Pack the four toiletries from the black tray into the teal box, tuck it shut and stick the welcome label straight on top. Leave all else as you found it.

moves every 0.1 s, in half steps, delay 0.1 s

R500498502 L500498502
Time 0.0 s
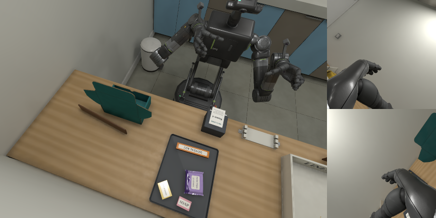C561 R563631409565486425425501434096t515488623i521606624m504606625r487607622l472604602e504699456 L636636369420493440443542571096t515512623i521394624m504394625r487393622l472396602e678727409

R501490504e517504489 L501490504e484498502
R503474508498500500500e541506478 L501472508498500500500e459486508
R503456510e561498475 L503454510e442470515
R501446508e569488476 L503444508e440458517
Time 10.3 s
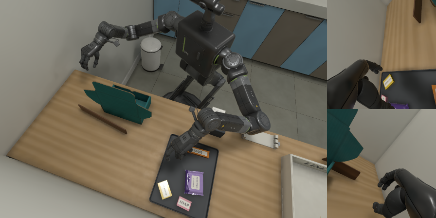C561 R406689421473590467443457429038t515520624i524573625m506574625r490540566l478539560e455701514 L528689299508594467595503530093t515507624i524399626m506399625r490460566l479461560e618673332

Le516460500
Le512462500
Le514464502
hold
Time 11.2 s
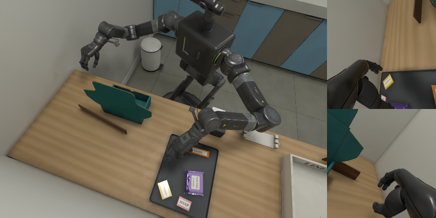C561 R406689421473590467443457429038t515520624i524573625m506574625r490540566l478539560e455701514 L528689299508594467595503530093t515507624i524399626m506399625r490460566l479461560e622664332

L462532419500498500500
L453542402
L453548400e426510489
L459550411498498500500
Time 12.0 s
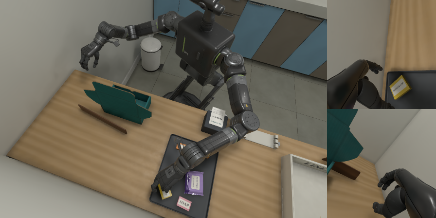C561 R406689421473590467443457429038t515520624i524573625m506574625r490540566l478539560e455701514 L514706269509594467595502532093t515507624i524399626m506399625r490460566l479461560e599669330

L500498500
hold
hold
hold
L502516498t500496500i500502500m500502500
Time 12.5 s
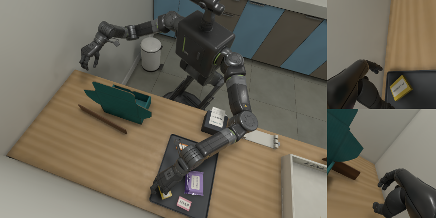C561 R406689421473590467443457429038t515520624i524573625m506574625r490540566l478539560e455701514 L513707268509594467595503532093t515507624i524399626m506399625r490460566l479461560e599670330

L503536495t500494500i500504500m500505500
L503558492t500494500i500504500
L503566492t500494500i500503500m500505500
L503556493t500494500i500504500m500505500
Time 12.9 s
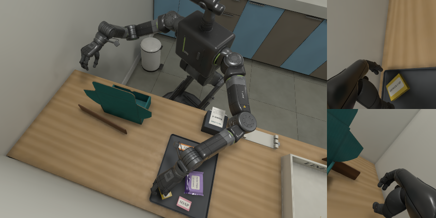C561 R406689421473590467444457429038t515520624i524573625m506574625r490540566l478539560e455701514 L513714267509594467595502532084t515502624i524402626m506403625r490460566l479461560e598673330

L502538498t500494500m500505500
L502524500t500494500i500503500m501505500
L502518502t500494500i500503500m501505500
Lt500495500i500503500m500505500
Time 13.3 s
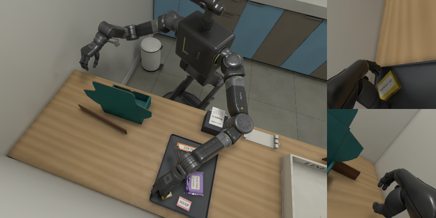C561 R406689421473590467444457429038t515520624i524573625m506574625r490540566l478539560e455701514 L514724266509594467595503532072t515495624i524407626m506409625r490460566l479461560e598677331

L500500502t500495500i500503500m500505500
Lt500495500i500503500m500505500
Lt500495500i500503500m500505500
Li500503500m500505500
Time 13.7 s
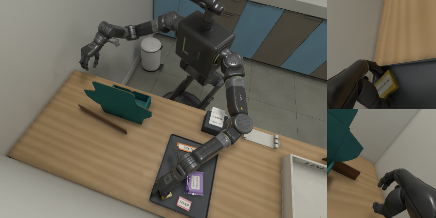C561 R406689421473590467444457429038t515520624i524573625m506574625r490540566l478539560e455701514 L514725266509594467595503532061t515489624i524410626m506415625r490460566l479461560e598678331

Lt500496500i500503500m500505500
Li500503500m500505500
Lt500497500i500503500m500505500
Lt500497500i500504500m500505500
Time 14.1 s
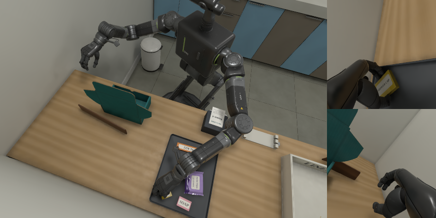C561 R406689421473590467444457429038t515520624i524573625m506574625r490540566l478539560e455701514 L514725266509594467595503532052t515484624i524414626m506421626r490460566l479461560e598678331

Lt500502500m500500499
Li500504500
Li500504500m500499500
Li500504499
Li500505499
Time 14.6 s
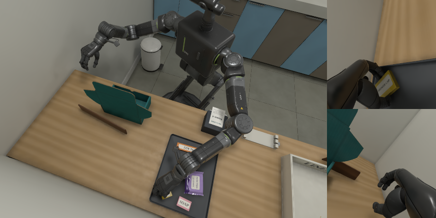C561 R406689421473590467444457429038t515520624i524573625m506574625r490540566l478539560e455701514 L514725266509594467595503532051t515486624i524419626m506422625r490460566l479461560e597678331

Li500505500
Li500505500
L500498502t500498500i500499500m500501499
Lt500491500i500501500m500504499r500499499l500500499
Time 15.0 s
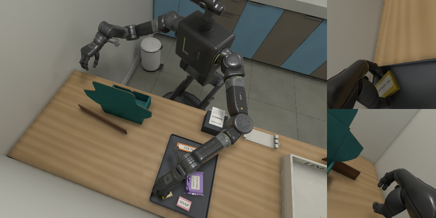C561 R406689421473590467444457429038t515520624i524573625m506574625r490540566l478539560e455701514 L514725266509594467595503532049t515487624i524425625m506421626r490460566l479461560e598678331

Lt501484498i499504499m500507498r501500497l501500497
Lt501482497i499508499m500508498
Lt501485497i499509498m500508498r500500497
Lt501484497i499511498m500510498r500500497l501500497
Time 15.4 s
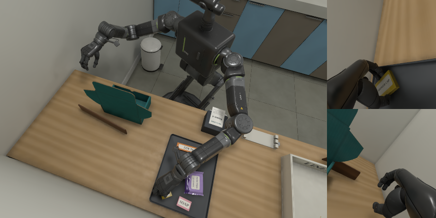C561 R406689421473590467444457429038t515520624i524573625m506574625r490540566l478539560e455701514 L513725266509594467595503532044t515483624i523423625m506423625r490460563l479461557e597678331

Lr500500497
Li499510499r500500497
L502492502t501483497r500500497l500500498
L502484502
L501470504
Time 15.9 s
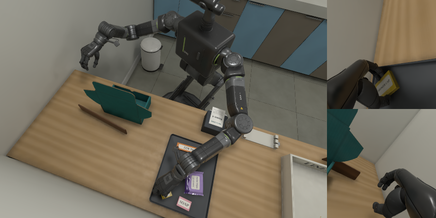C561 R406689421473590467443457429038t515520624i524573625m506574625r490540566l478539560e455701514 L513725266509594467595503532044t515483624i523424625m507425625r491460560l479461554e597678331

L499454506500502500500m499506499r500499498l500499499
L496434513500504500500e503470495
L491412520500506500500
L489404534500508500500i499511498r499499499l500499499
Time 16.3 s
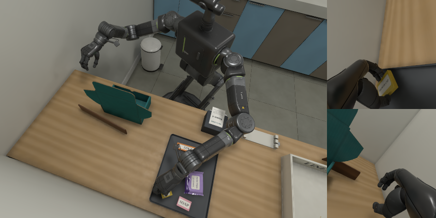C561 R406689421473590467443457429038t515520624i524573625m506574625r490540566l478539560e455701514 L513716267508594467595503531043t515483624i523424625m506426625r491460558l479460552e598674330

L491406552500508500500
L499422575500510500500
L509442604502514500500m500505499r500498499l500499499
L516464625502516500500
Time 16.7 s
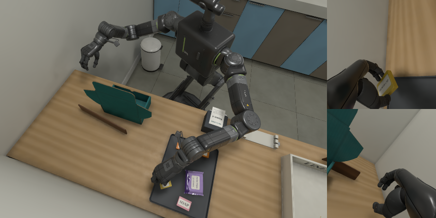C561 R406689421473590467444457429038t515520624i524573625m506574625r490540566l478539560e455701514 L511696280505594466597503523043t515483624i523424625m506426625r490459557l478459552e604667329

L520480637502516500500e555490506
L520490639502514500500
L520492637502514498500
L521494640502516498500
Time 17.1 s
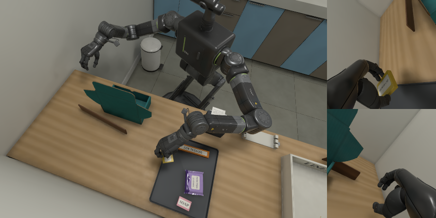C561 R406689421473590467444457429038t515520624i524573625m506574625r490540566l478539560e456701514 L515692304502594465599503514043t515483624i523424625m506426625r490457556l478458551e613666330

L521492640502516500500
L516492639502516500500
L510492640502516500500
L489494635502516500500e452490491
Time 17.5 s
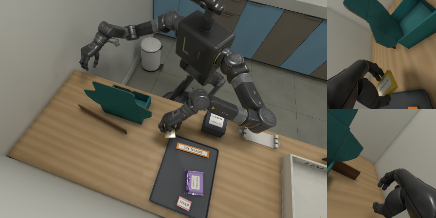C561 R406689421473590467444457429038t515520624i524573625m506574625r490540566l478539560e456701514 L518691333498594465600503503043t515483624i523424625m506426625r490457556l478458551e617665331

L460496625502516498500
L427498610502518498500
L402500589502518500500
L387504571502516500500
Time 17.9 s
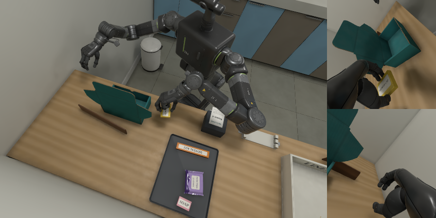C561 R406689421473590467443457429038t515520624i524573625m506574625r490540566l478539560e455701514 L511690358495594465600502491043t515483624i523424625m506426625r490457556l478458551e600664329

L380502562500514500500e366498524
L379502560500514502500e377494532
L379502558500516502500
L379504558500516502500
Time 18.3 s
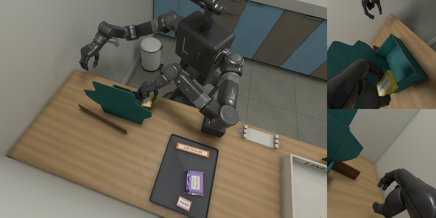C561 R406689421473590467443457429038t515520624i524573625m506574625r490540566l478539560e455701514 L486691372492594467598502480043t515483624i523424625m506426625r490457556l478458551e572664334

L379504556500516502500
L386518547501514504500
L402540533501510504500
L427564515
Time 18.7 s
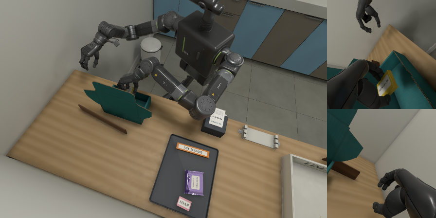C561 R406689422473590467443457429038t515520624i524573625m506574625r490540566l478539560e455701514 L460693384488594468595501469043t515483624i523424625m506426625r490457556l478458551e550664345

L454582501e475538526
L477588493
L493586493
L501578494
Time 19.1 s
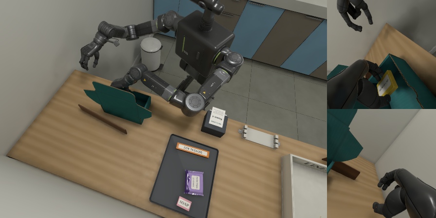C561 R406689421473590467443457429038t515520624i524573625m506574625r490540566l478539560e456701514 L448711386487594469595502468043t515483624i523424625m506426625r490457556l478458551e544674352

L503560495
L502542498
L502528500
L502516500
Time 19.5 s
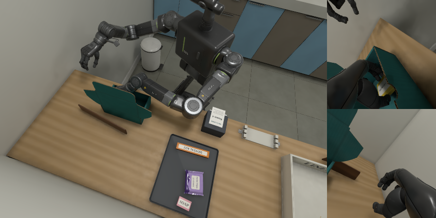C561 R406689421474590467443457429038t515520624i524573625m506574625r490540566l478539560e456701514 L448722385487594469595503468043t515483624i523424625m506426625r490457556l478458551e545680352

hold
hold
hold
L504502499t501492499i500506499m500502500
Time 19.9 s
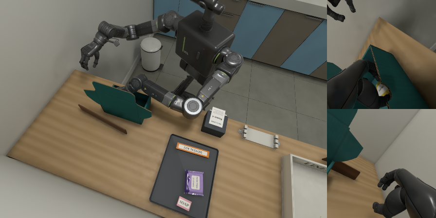C561 R406689422473590467443457429038t515520624i524573625m506574625r490540566l478539560e456701514 L448724386486594469594503467043t515483624i524424625m506426624r490457556l478458551e545681353

Lt500499500i500500501m500501500
L502494498t500501500i500499500m500499500
L502482498t500502500i500498500m500498500
L502464500t500502500i500498499m500497500
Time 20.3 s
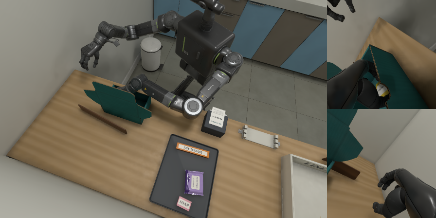C561 R406689422474590467443457429038t515520624i524573625m506574625r490540566l478539560e456701514 L448725386486594469595503467045t515484624i524422626m506426625r490457556l478458551e545681352

L504448501t500503500i500498500m500497500
L504424501t500508500i500493500m500490501r500500503l500501503e491454495
L504406499t500512500i500488500m500485501r500501504
L510398497t500511500i500489499r500502507l501502506
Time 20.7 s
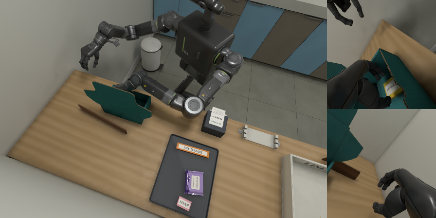C561 R406689421474590467443457429038t515520624i524573625m506574625r490540566l478539560e455701514 L448715385487594469595503468053t515488624i524419626m506421625r490457557l478459551e544675351

L521402493i500493500m500492500
L553418478502498498500r500500503l500500503
L588442463506496497500r500500502l500500502
L612466453508496499500r500500502l500500502e592492436
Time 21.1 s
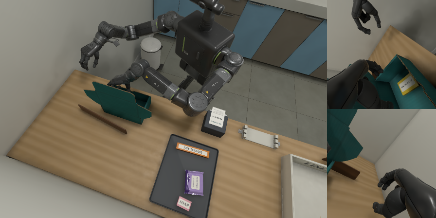C561 R406689422474590466443457429038t515520624i524573625m506574625r490540566l478539560e455701514 L453695384487594469595502468076t515499624i524408626m506408625r490459563l479461557e547665348

L624484449508496499500e604500438
L624494449508496497500e611506445
L624496449507494495500r500501501
L624496449507494495500
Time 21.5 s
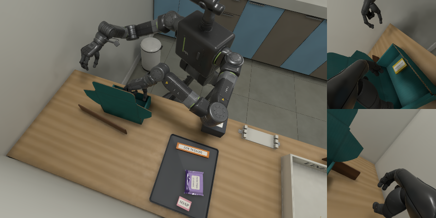C561 R406689421474590466444457429038t515520624i524573625m506574625r490540566l478539560e455701514 L480691372489596474596504471076t515499624i524408626m506408625r490459565l478461559e574665333

L626496449510496497500
L625498445510496497500
L621498440508494497500l500500501
L611498427508494497500e639492510
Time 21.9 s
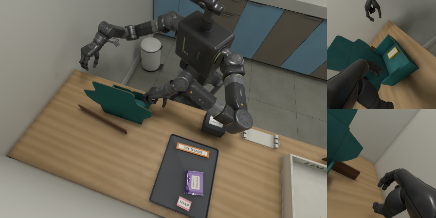C561 R406689421474590466444457429038t515520624i524573625m506574625r490540566l478539560e455701514 L502690363491597479597504474076t515499624i524408626m506408625r490460566l478461559e595667329

L598502413509494495500
L582504397510494497500
L564508385510496497500
L550508375508496499500
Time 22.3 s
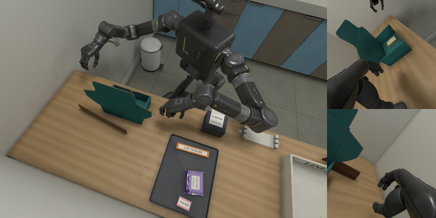C561 R406689421473590466444457429038t515520624i524573625m506574625r490540566l478539560e456701514 L523691346494598484598503479076t515499624i524408626m506408625r490460566l478461560e622666333

L540508375508494499500
L538508373506494497500
L536508375506496497500
L536510375506496499500
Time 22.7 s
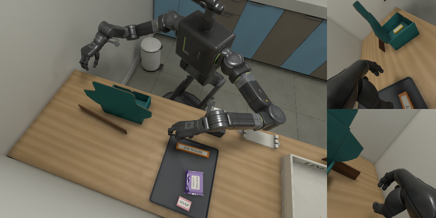C561 R406689421473590467444457429038t515520624i524573625m506574625r490540566l478539560e456701514 L532692319495599490598503482076t515499624i524408626m506408625r490460566l478461560e629666335

L536510375506494499500e474500490
L539514377506494499500
L541520381506494497500
L542534401506496497500
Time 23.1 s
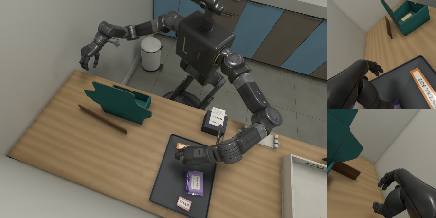C561 R406689421473590467443457429038t515520624i524573625m506574625r490540566l478539560e455701514 L540695293496600495599503486076t515499624i524408626m506408625r490460566l478461560e624667333

L543546423506496499500
L539548448504496499500
L532540467
L516520486500498498500
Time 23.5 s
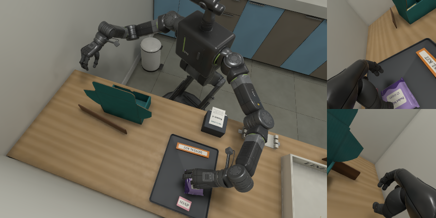C561 R406689421473590467444457429038t515520624i524573625m506574625r490540566l478539560e455701514 L548704276497600501599503489076t515499624i524408626m506408625r490460566l478461560e617669331

hold
L500498502
hold
hold
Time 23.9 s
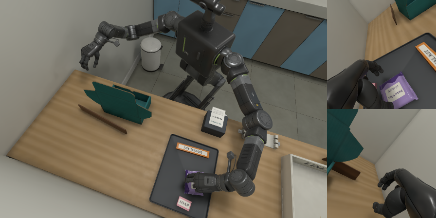C561 R406689421473590467444457429038t515520624i524573625m506574625r490540566l478539560e455701514 L550707273498600501599503489076t515499624i524408626m506408625r490460566l478461560e616670331

L500516502t500505500i500494500m500494500
L500538500t500511500i500491500m500489500
L498558500t501512499i500488499m500487500
L498566500
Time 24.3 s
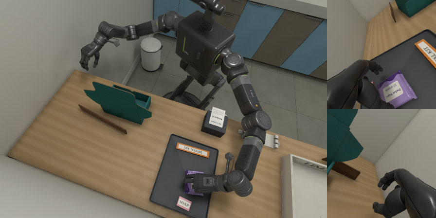C561 R406689421473590467444457429038t515520624i524573625m506574625r490540566l478539560e455701514 L550713273498600501599502489091t515507624i524400626m506400626r490460566l478461560e616672331

L500556502e500514502
L500540502
L500524502
L501518504
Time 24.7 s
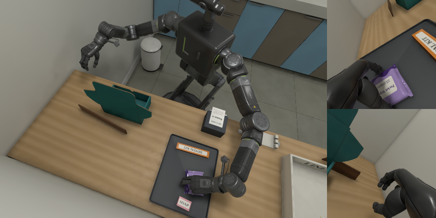C561 R406689421473590467444457429038t515520624i524573625m506574625r490540566l478539560e455701514 L550724273498600501599502489096t515512623i524396625m506394626r490460566l478461560e615675332

L500508502
hold
hold
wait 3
L500496502
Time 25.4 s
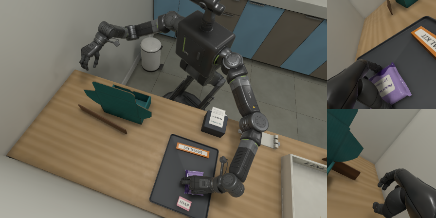C561 R406689421473590467444457429038t515520624i524573625m506574625r490540566l478539560e455701514 L550726273498600501599502489096t515512623i524396625m506394626r490460566l478461560e615676332

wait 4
L501498504
L501502504
L500504502
L500504502
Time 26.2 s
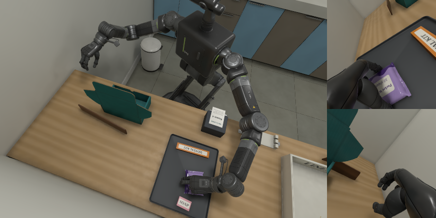C561 R406689421473590467444457429038t515520624i524573625m506574625r490540566l478539560e455701514 L550726273498600501599502489096t515512623i524396625m506394625r490460566l478461560e615676332

L500496502
hold
hold
hold
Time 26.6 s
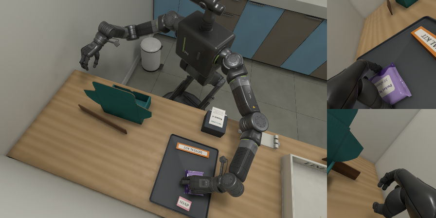C561 R406689421473590467444457429038t515520624i524573625m506574625r490540566l478539560e455701514 L550726273498600501599502489096t515512623i524396625m506394625r490460566l478461560e615676332

Lt499500500
hold
L500500502t500496501i500504500m500505500
Lt500490501i500510500m500511500
L500502502t500489501i500510500m500512500
L502502502498500500500t500486501m500512500
